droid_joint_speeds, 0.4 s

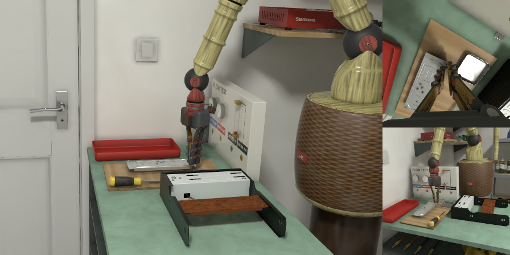R joints 21 30 44 85 0 21 -51, 521 -190 52, 0 0 -100, -49 87 0, 7. Torso joints 418. Camera 976 1344 620, -27 -92 -27, -96 26 5

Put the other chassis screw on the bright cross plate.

[0.01, -0.01, 0.01, 0.01, 0.00, -0.01, -0.01, 0.96, 0.000]
